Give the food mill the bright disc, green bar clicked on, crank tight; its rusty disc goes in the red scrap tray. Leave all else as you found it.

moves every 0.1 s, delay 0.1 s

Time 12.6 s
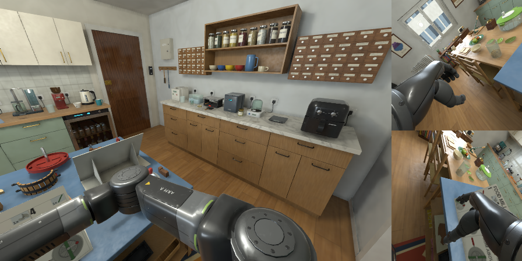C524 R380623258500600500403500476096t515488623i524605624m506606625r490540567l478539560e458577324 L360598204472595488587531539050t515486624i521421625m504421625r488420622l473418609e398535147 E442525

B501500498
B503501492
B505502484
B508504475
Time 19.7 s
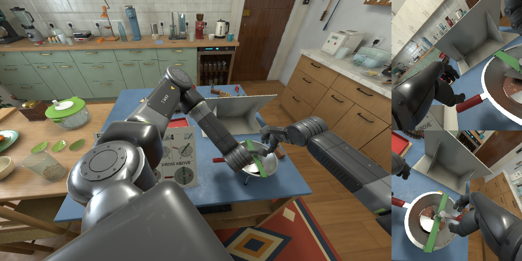C544 R577620347500600500510500600039t515520624i524574625m506575625r490540566l479539559e596571248 L533631351498595531508531405044t515483624i521424625m504424625r488423622l473421609e487557358 E552545

R493507506i500501500 L504502489
R495506505
R498504503
hold
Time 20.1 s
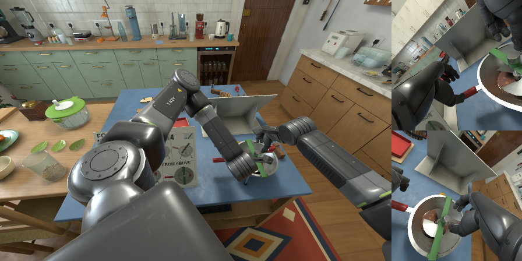C544 R573623349500600500509500600042t515518624i524575625m506575625r490540566l479539559e593572251 L534631346497595531508531405044t515483624i521424625m504424625r488423622l473421609e492559357 E552545

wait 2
R502501501
hold
R502501502
hold
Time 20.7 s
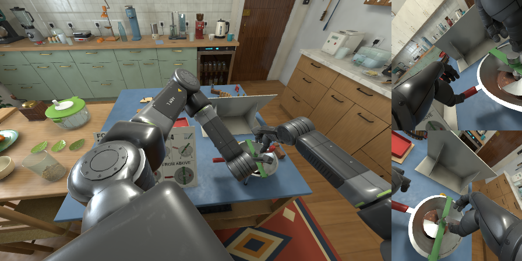C544 R572623349500600500509500600042t515518624i524575625m506575625r490540566l479539559e593572251 L535631346497595531508531405044t515483624i521424625m504424625r488423622l473421609e492559357 E552545

R502502502
hold
hold
R501513501 L501511497
R501525501 L501521495
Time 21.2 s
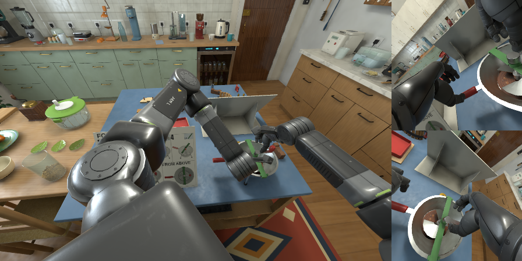C544 R573623350500600500509500600042t515518624i524575625m506575625r490540566l479539559e593572251 L535631346497595531508531405044t515483624i521424625m504424625r488423622l473421609e492559357 E552545

R501531501 L501526497
R501528501 L502523501
R501524501 L502519503e500508499
R502520501 L501515503500501500500e500504499
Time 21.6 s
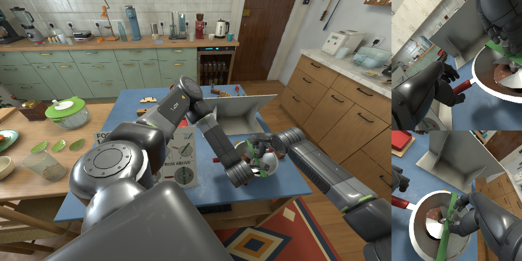C544 R572635350500600500509500600042t515518624i524575625m506575625r490540566l479539559e590578251 L534641345497595531508531405044t515483624i521424625m504424625r488423622l473421609e494565356 E552545

R502513501 L501510502
L501505501
Rt500501500
hold
Rt500503500i500498500m500498500 Lt500498500i500502500m500502500r500503500l500503500
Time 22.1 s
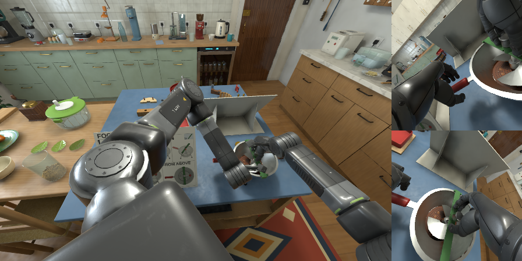C544 R572639350500600500509500600042t515518624i524575625m506575625r490540566l479539559e589580251 L534644346498595531507531405044t515483624i521424625m504424625r488423622l473421609e494566356 E552545

R503502501t501508499i500496500m500496499l500500499 Lt500495500i500503500m500501500
R504501501t501519497i499491499m500491498r500500497l500500498 Lt500498500i500502500m500501500
Rt503532490i498485496m500486495l500500497 Lt500496500i500505500m500504500r500505500l500505500
Rt504535485i498481494m499482493r500500497 Lt500496500i500505500r500505500l500505500
Rt503530487i499487496m499488496r500500497l501500498 Li500505500m500504500r500505500l500505500
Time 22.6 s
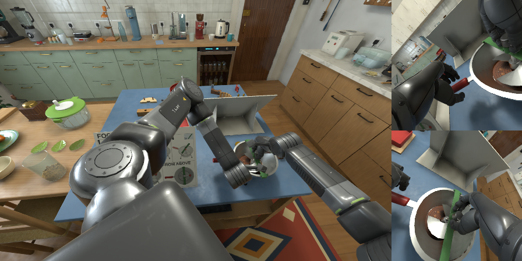C544 R573639349500600500509500600019t516531622i523565624m506565623r490540564l479539557e589580251 L534644346498595531507531405037t515479624i521428625m504426625r488427622l472425609e494566356 E552545

Rt503528487i499485495m500486495r500500497l501501498 Lt500496500i500505500m500504500r500505500l500505500
Rt503529487i498485495m500486495r500500497l500501498 Lt500496500i500505500m500504500r500505500l500505500
Rt503531485i498484495m500485494r500500497l500500498 Lt500496500i500505500m500504500r500505500l500505500
Rl500500498 Lt500496500i500505500m500504500r500505500l500505500
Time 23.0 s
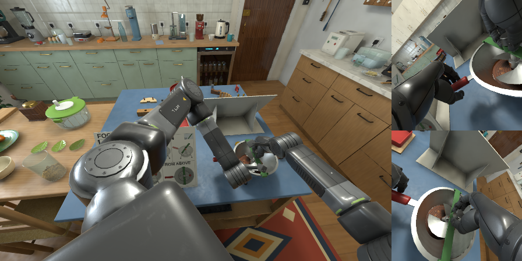C544 R573639350500600500509500600013t516534622i523562623m506562623r490540560l479540555e589580251 L534644346498595531507531405026t515474624i521434625m504432625r488434622l472432609e494566356 E552545

Ri498486495m500486494r500501498l500501498 Lt500496500i500499500m500504500r500505500l500505500
Lt500501500i500498500m500504500r500505500l500505500
Lm500504501r500501500l500505500
Rt503533484r499501499l500501499 Lm500504501r500500499l500505500
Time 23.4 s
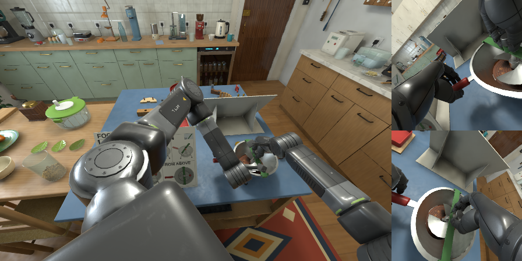C544 R573639350500600500510500600013t516533623i523561624m506562623r491540558l479541552e589580251 L534644346498595531507531405021t515472625i521435626m504437625r487439622l472438609e494566356 E552545

Lm500505500l500505500
Lt500491498i500505498m500503498r500502499l501499500
Rr500502499 Lt502476492i499513496m500506496
Lt504464485i499519494m500510495r500504499l500498500
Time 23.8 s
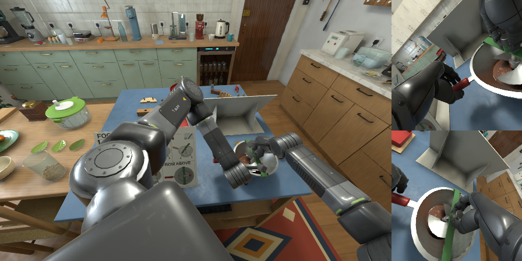C544 R573639349500600500509500600013t516533623i523561624m506562623r490541557l478542551e589580251 L534644346498595531507531405020t515473624i521436625m504439626r487439621l472443609e494566356 E552545

Lt504462482i499518493m501512494r501505498
R501498502 Lt504462482i500519492m501513494l500501500
R501495502
R502492503 Li499519492
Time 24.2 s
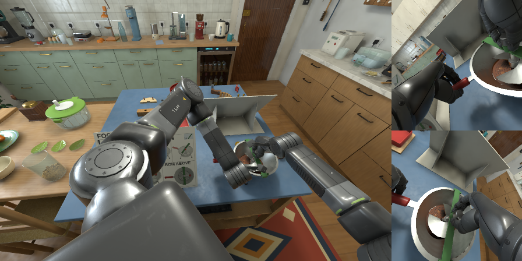C544 R573638349500600500510500600013t516534623i523562624m506562624r490543556l478542551e589580251 L534644346498595531507531405015t516470624i522439625m505439625r488439621l472442609e494566356 E552545

R501489502
R501488501
R502491500
R502492501e506491498
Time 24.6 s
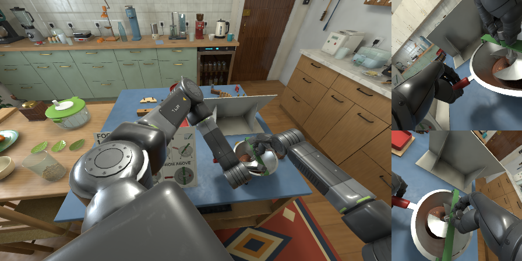C544 R573634350500600500509500600013t516534623i523562624m506562624r490543556l478542551e590579251 L534644346498595531507531405015t516469624i521439625m504439625r488439621l473442609e494566356 E552545

R502494501
hold
hold
hold
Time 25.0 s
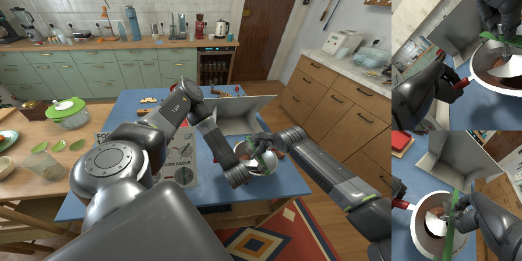C544 R573632350500600500509500600013t516534623i523562624m506562624r490543556l478542551e591577251 L534644346498595531507531405015t516469624i521439625m504439625r488439621l473442609e494566356 E552545

hold
R501485501t503528487i498486495m500486493 Lt503471489i500515494m500510496r500504499
R502468501t502523490i498489496m500488494 Lt501490497i500505498m500503499r500501500
R505454501t502520492i499491497m500490495 Lt500501500i500499500m500499500r500499500
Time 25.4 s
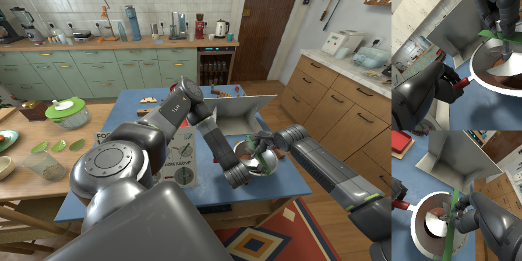C544 R572628350500600500509500600013t516534623i523562624m506563624r490543556l478542551e591576251 L534644346498595531507531405016t516470624i521439625m504439626r488439621l473442609e494566356 E552545

R510453498t501517494i499492498m500491496e513471497 Lt500501500i499499500m500499500r500499500l500498500
R524459495t501515495i499493498m500492497e518466492 Lt500501500i500498500m500498500r500498500l500497500
R539470491t501514495i499494498e522471484 L502499500i500499500l500498500
R550481488t501514495m499493497e523482479 L502488500t500503500i500496500m500496500r500496500l500496500
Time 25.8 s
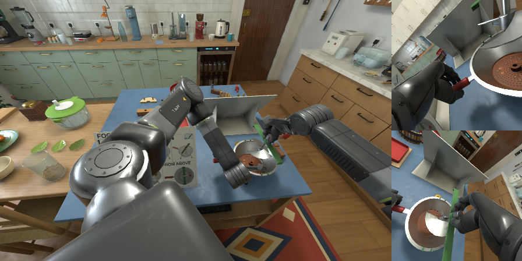C544 R579610348501600500509500600014t516533623i523562624m507563624r490543556l478542551e596565249 L534644346498595531507531405021t516472624i521436625m504437626r488437621l473440609e494566356 E552545

R552487487t501513496i499495499 L502477500t499509499i500490500m500490499r500490500l500490500
R553491487t501512497 L501471500t499514500i500485501m500486500r500486500l498482500
R552491488 L501471500i500488500m500487500r500488500l500483500
R550491489t500511496i499495498 L501477500r500492500l501488500e493484503
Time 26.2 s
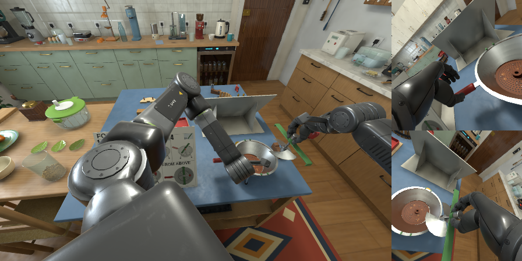C544 R599604342500600500509500600015t516533623i523563625m506563624r490543556l478542551e603561243 L534634346498595531507531405044t515483624i521424626m504425626r488425622l471425610e492561357 E552545

R544492490t501514496i499492498m500491497 L502484500t500502500i500498500
R537494492 L502492500r500498500
R527496495
R516498498
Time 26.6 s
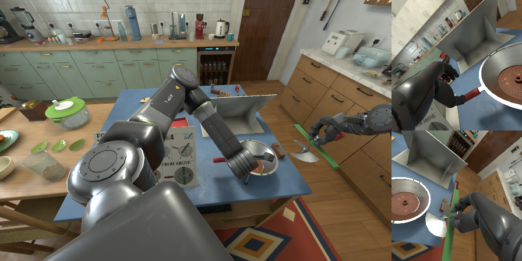C544 R616601338500600500509500600014t516533624i523562625m506562625r490543556l478542551e606560239 L534627346498595531507531405053t515487624i521420625m504419626r488420621l473417609e490556358 E552545

R507499500
hold
hold
hold
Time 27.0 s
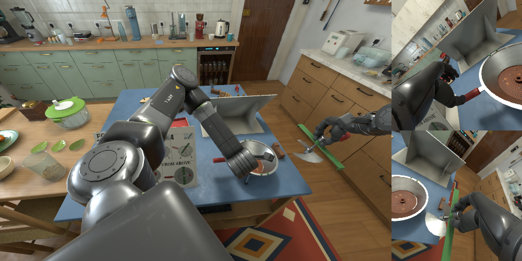C544 R618600337500600500509500600014t516533624i523562625m506562625r490543556l478542551e607560238 L534627346498595531507531405053t515487624i521420626m504419626r488419621l473417609e490556357 E552545

hold
hold
L501502500
hold
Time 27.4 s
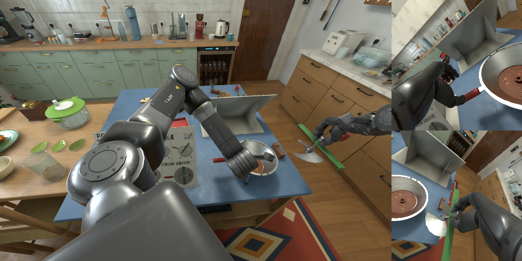C544 R618600337500600500509500600014t516533624i523562625m506562625r490543556l478542551e607560238 L534627346498595531507531405053t515487624i521420626m504419626r488419621l473417609e490556357 E552545

hold
hold
hold
Lt500503501i500495501m500498500r500502500
Lt500511501i501487501m500491500r500515494l501507500
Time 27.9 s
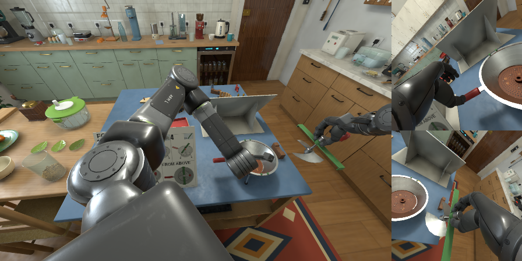C544 R618600337500600500509500600014t516533624i523562625m506562625r490543556l478542551e607560238 L534628346498595531507531405053t515487624i521420626m504419626r488419621l473417609e490557358 E552545

Lt500519500i502483500m501483501r501534477l504530491
Lt500520498i502485499m502479500r502535458l506543470
Li502487498m502484499r502521458l504531456
Lr501506475l502511463
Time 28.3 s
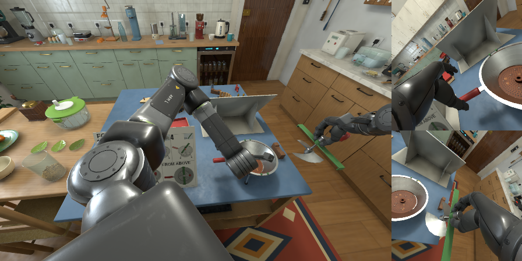C544 R618600337500600500509500600014t516533624i523562625m506562625r490543556l478542551e607560238 L534628346498595531507531405094t515508624i523399626m506399626r489458586l478457588e490557357 E552545

Ll500499483
Ll500500494
L502501500t500496501i500501500m500501500r500500495l500500498
L510502501499503502500t500489501i500507500m500507500
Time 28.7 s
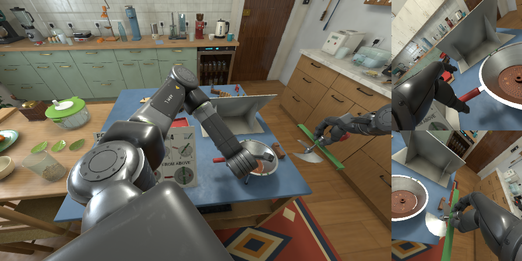C544 R618600337500600500509500600014t516533624i523562625m506562625r490543556l478542551e607560238 L534628346498595531507531405096t515511623i524396625m506394625r490460570l478461561e490557357 E552545

L521502502497508504500t501484501i500511500m500512500
L531503503496512506500t500487500i500509499m500512500
L537503504495515507500t500488500i500510500m500512500
L540503504495516508500t500487500i500512500m500512500e512488497
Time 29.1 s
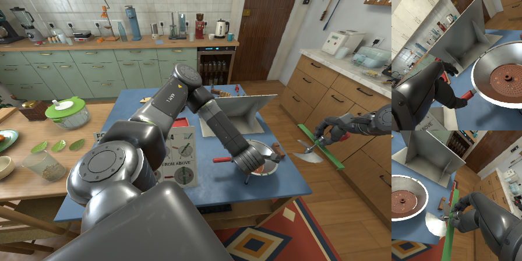C544 R618600337500600500509500600014t516533624i523562625m506562625r490543556l478542551e607560238 L543628347495596527494527404072t515495624i523408625m506407625r490460566l478461560e493555357 E552545

L540503504495517508500t500486500i500512500m500512500e513487496
L539504504495516508500t500489500i500511500m500512500
L539504504494516508500t500498500m500512500
Rt501515495i499494498m500491496 L537503504495515507500t500498500i500505500m500505500
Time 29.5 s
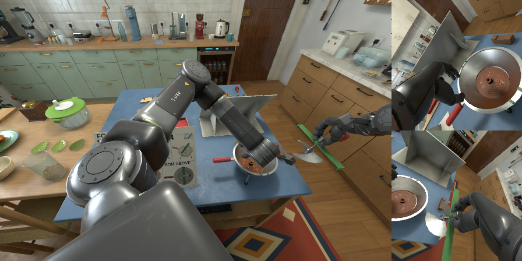C544 R618601337500600500509500600014t516533624i523562625m506562625r490543556l478542551e607560238 L559630348489597521468517407042t515480624i523424625m506423625r490460566l478461560e499552355 E552545

L533503504496514506500t500502500i500501500m501500500
L527503502496511505500t500495499i500503499m500501499r500499499l501500499
L520502502497508503500t500498500i500502500m500502500r500499500e505493497
L512502501t500496500i500503500m500503500r500500499e502494499
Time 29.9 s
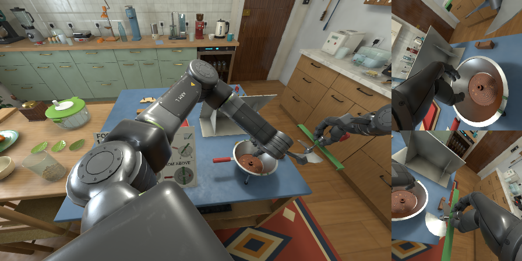C544 R618601337500600500509500600014t516533624i523562625m506562625r490543556l478542551e607560238 L571631349484597518451507413036t515478624i523427625m507427625r490460566l479461560e505551353 E552545

L505501501500502500500t500501500i500499500m500500501r500500501
Lt500501500i501500500m500501500
Lt500501500
Li500501500
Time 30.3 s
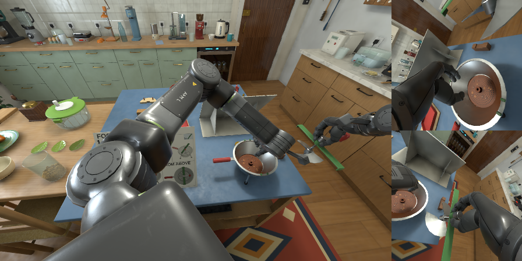C544 R618601337500600500509500600014t516533624i523562625m506562625r490543556l478542551e607560238 L572631350484597518448507415035t515478624i524428625m507428625r490460566l479461559e506550352 E552545

hold
L502506500
L503520501
L503534502
L503543502
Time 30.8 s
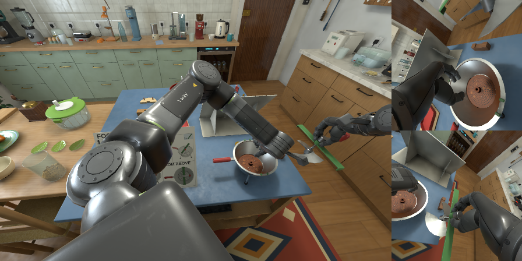C544 R618601337500600500509500600014t516533624i523562625m506562625r490543556l478542551e607560238 L573634350484597518448507415034t515478624i524429625m506429625r490460567l479461559e507552352 E552545

L502543502e507520496
L502538501
L502531501500500500500
L502524500
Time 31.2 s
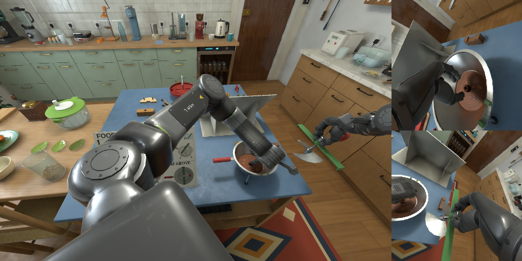C544 R618601337500600500509500600014t516533624i523562625m506562625r490543556l478542551e606560238 L573650350483597518448507415034t515478624i524429625m506429625r490460567l479461559e510561350 E552545

L501518500
L501510501
hold
hold
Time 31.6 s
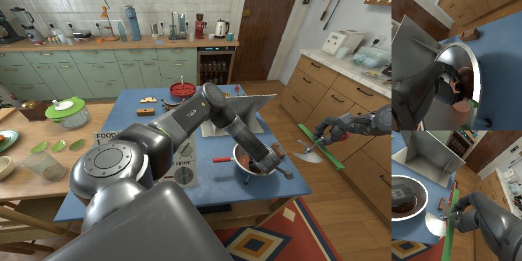C544 R618600337500600500509500600014t516533624i523562625m506562625r490543556l478542551e607560238 L573657350484597518448507415034t515478624i524429625m506429625r490460567l479461559e511566348 E552545

Lt500497500i500503500m500504500
Lt500495500i500504500m500505500
Li500504500m500505500
Lt501496500i500504500m500505500
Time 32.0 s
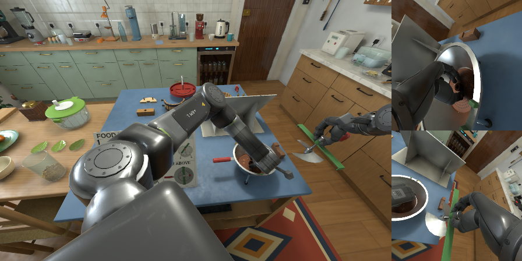C544 R618600337500600500509500600014t516533624i523562625m506562625r490543556l478542551e607560238 L573657350484597517448507415028t514475624i524432625m506433625r490460567l479461559e511566348 E552545

Lt501496500i500504500m500505500
Lt501496500i500504500m500505500
Lt501496500i500504500m500505500
Lt500501500i500504500m500505500
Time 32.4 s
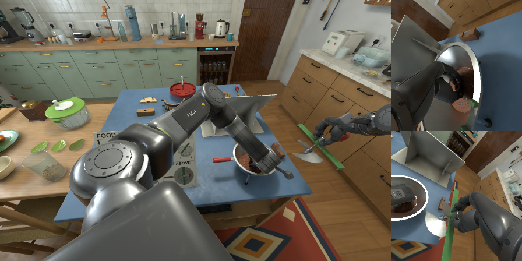C544 R618600337500600500509500600014t516533624i523562625m506562625r490543556l478542551e607560238 L573657350484597517448507415019t515472624i524437625m506439625r490460567l479461559e511566349 E552545

Li500505500m500500499
Li500505500m500499499
Li500505500m500499500
Li500505500
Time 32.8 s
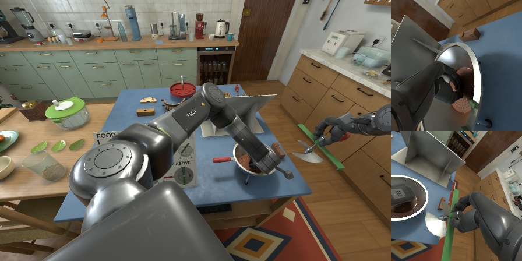C544 R618600337500600500509500600014t516533624i523562625m506562625r490543556l478542551e607560238 L573657350484597517448507415017t514473624i524443625m507439625r490460567l479461559e511566348 E552545

Lt501497500i500501500r500500499
Lt501491498i499503498m500503498r500500498l500500499
Lt502484496i498506497m499506497r500500497l500500497
Lt502483495i498508497m499507497r500500497
Lt501489497i499506498m500504498r500500497l501499497
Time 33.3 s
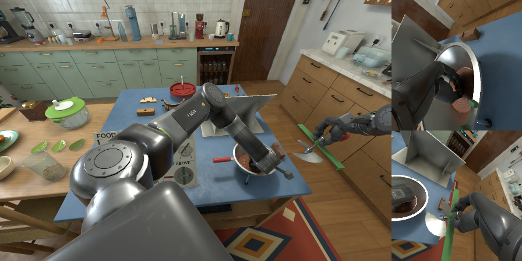C544 R618600337500600500509500600014t516533624i523562625m506562625r490543556l478542551e607560238 L573657350484597517448507415014t515471624i524444625m506440625r490460565l479461558e511566348 E552545

Lr500500497
Lr500500497l501499498
Lr500500497l500500498
hold
Lr500499497l500500498
hold
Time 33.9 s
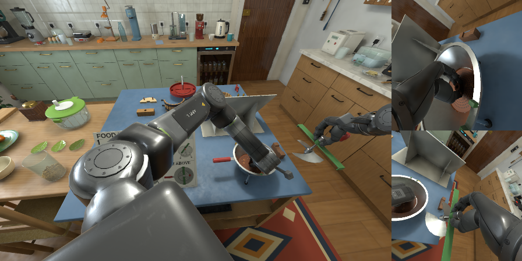C544 R618600337500600500509500600014t516533624i523562625m506562625r490543556l478542551e607560238 L573657350484597518448507415013t515471624i524444625m507440624r490460559l479460553e511566348 E552545

hold
Rt502515495 L501503501r500499499l500499499
hold
Lt500489497r499499499l500499499
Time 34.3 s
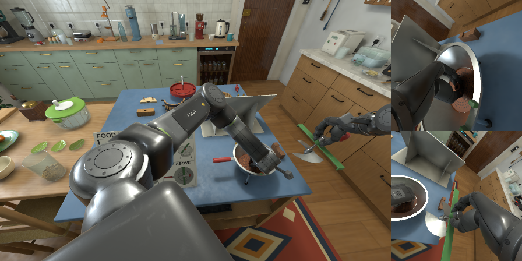C544 R618600337500600500509500600014t516533624i523562625m506562625r490543556l478542551e607560238 L573657350484597518448507415013t515471624i524444625m507440624r490459557l478459552e511566349 E552545

Lt500487496i498506497m499505498r499499499
L501502501t501485496i498508497m499506498r500499499
L501491501t501486496i498507497r500499499
L501474501e494479506
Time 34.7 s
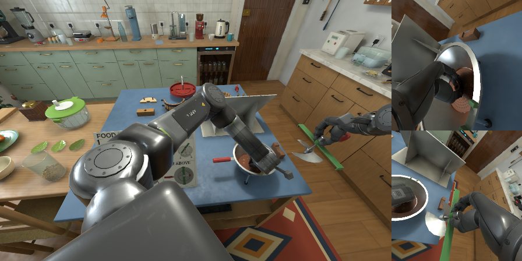C544 R618600337500600500509500600014t517533624i523562625m506562625r490543556l478542551e606560238 L573657350484597517448507415013t515470624i524444625m506440625r490458556l478458551e511566349 E552545

L502458501t501488497i499507498m500505498e491467508
L502448500t501490497i499506498
L500445501t501488497i499507498
L497445503500499501500t501486496m500506497
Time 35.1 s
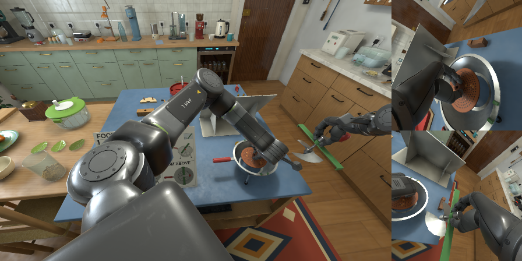C544 R618601337500600500509500600014t517533624i523562625m506562625r490543556l478542551e607560238 L573639350484597518448507415013t514470624i524444625m506440625r490457556l478458551e508556351 E552545

L488450509500498501500t501484495i498508497m500507497e475468508
L477457515500497501500e464469510
L466467522500496500500t502483495i498509497m499508497e455478511
L460477526500495500500e447484511
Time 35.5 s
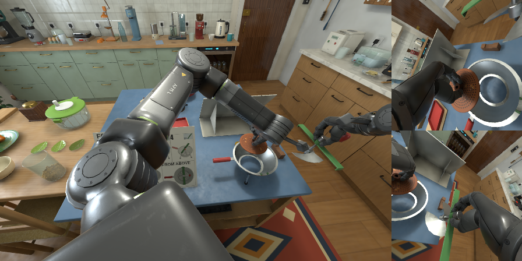C544 R618601337500600500509500600014t517533624i523562625m506562625r490543556l478542551e606560238 L565618355483597517451507413013t514470624i523445625m507440625r490457556l478458551e498544354 E552545

L457481528500495501500
L457482528499495501500
L458482528500495501500
L457483528500495500500
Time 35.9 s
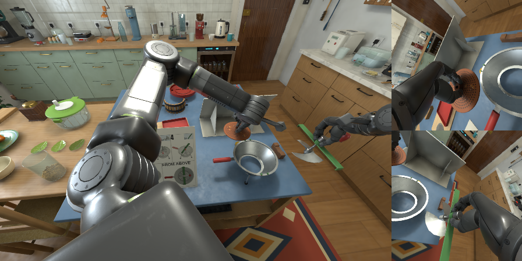C544 R618601337500600500509500600014t517533624i523562625m506562625r490543556l478542551e607560238 L547610366482597516458507410012t514470624i523445625m506440625r490457556l478458551e478540358 E552545

L456486527500495500500e441501494
L454489528500495501500
L455494527500495501500
Rt500514495 L454500528500495501500
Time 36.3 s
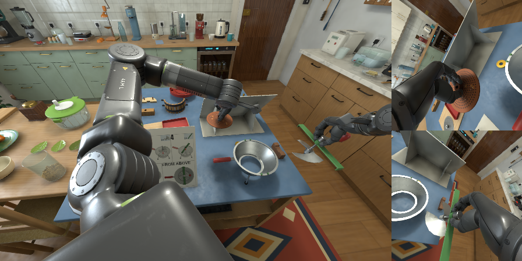C544 R618600337500600500509500600014t517533624i523562625m506562625r490543556l478542551e607560238 L527604378481597514464507407012t514470624i523445625m506441625r490457556l478458551e455541356 E552545

L454505528500496500500
L454509527500496501500
L453513526501496501500
L455517524501497500500
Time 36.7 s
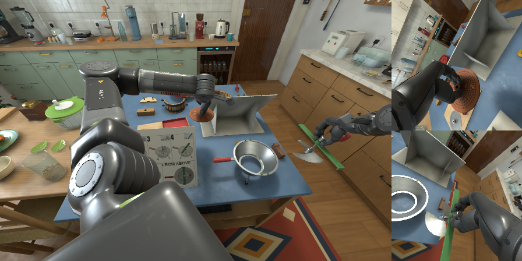C544 R618600337500600500509500600014t516533624i523562625m506562625r490543556l478542551e607560238 L507606389480597513470506405012t514470624i523445625m506441625r490457556l478458551e436549350 E552545

L455520524500497500500
L455521525500497500500
L457523526500497501500
L459527526500497501500
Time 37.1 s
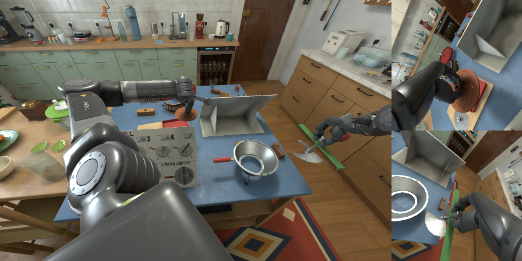C544 R618600337500600500509500600014t516533624i523562625m506562625r490543556l478542551e607560238 L488614400479597512474506404012t514470624i523445625m506441625r490457556l478458551e423557342 E552545

L464532528
L470536529501498500500
L478540529e500496501
L485544529e509492509
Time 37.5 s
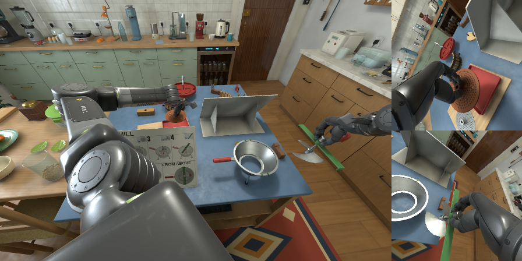C544 R618600337500600500509500600014t516533624i523562625m506562625r490543556l478542551e607560238 L473628412479597511477506403012t514470624i523445625m506441625r490457556l478458551e419559338 E552545

L491543527
L496539524
L499531519
L500524513e511504506
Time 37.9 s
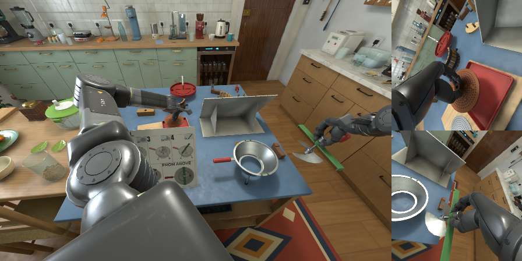C544 R618601337500600500509500600014t516533624i523562625m506562625r490543556l478542551e607560238 L468645422478597511477506403012t514470624i523445625m506440625r490457556l478458551e428557346 E552545

L500514507e503505500
L501506503e495503497
hold
hold
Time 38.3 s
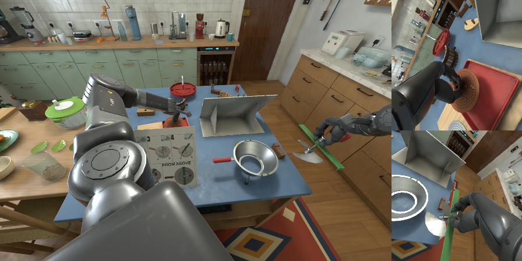C544 R618600337500600500509500600014t516533624i523562625m506562625r490543556l478542551e607560238 L468650425479597512477507403012t514470624i523445625m506440625r490457556l478458551e433558349 E552545

hold
L502500500
L503503500
L504514500
